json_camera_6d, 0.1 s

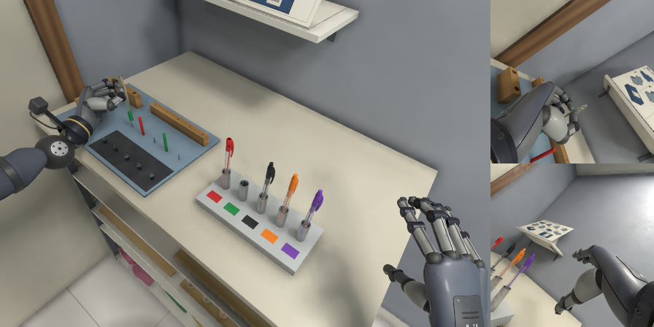R 227 112 433, -10 -37 92, 4 -93 -37, 96, tips 15 -12 123, 21 106 124, 4 106 125, -13 107 122, -28 104 102. L -297 -188 722, 83 -46 32, 56 64 -53, 0, tips 18 -36 107, 19 -55 109, 6 -44 65, -10 -42 58, -22 -41 52. Base. Camera 553, 8 -68 -72
{"right": {"position": [0.227, 0.112, 0.433], "rotation": [-0.994, -0.002, -0.107, 0.042, -0.929, -0.368], "gripper": 0.096, "thumb": [0.015, -0.012, 0.123], "index": [0.021, 0.106, 0.124], "middle": [0.004, 0.106, 0.125], "ring": [-0.013, 0.107, 0.122], "little": [-0.028, 0.104, 0.102]}, "left": {"position": [-0.297, -0.188, 0.722], "rotation": [-0.041, -0.620, -0.784, 0.555, 0.638, -0.534], "gripper": 0.000, "thumb": [0.018, -0.036, 0.107], "index": [0.019, -0.055, 0.109], "middle": [0.006, -0.044, 0.065], "ring": [-0.010, -0.042, 0.058], "little": [-0.022, -0.041, 0.052]}, "base": [0.000, 0.000, 0.000]}

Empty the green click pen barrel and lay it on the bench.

{"right": {"position": [0.227, 0.112, 0.432], "rotation": [-0.994, -0.002, -0.107, 0.042, -0.929, -0.369], "gripper": 0.096, "thumb": [0.015, -0.012, 0.123], "index": [0.021, 0.106, 0.124], "middle": [0.004, 0.106, 0.125], "ring": [-0.013, 0.107, 0.122], "little": [-0.028, 0.104, 0.102]}, "left": {"position": [-0.298, -0.188, 0.722], "rotation": [-0.042, -0.621, -0.783, 0.555, 0.637, -0.535], "gripper": 0.000, "thumb": [0.018, -0.041, 0.105], "index": [0.020, -0.050, 0.106], "middle": [0.006, -0.045, 0.065], "ring": [-0.011, -0.042, 0.058], "little": [-0.021, -0.040, 0.053]}, "base": [0.000, 0.000, 0.000]}
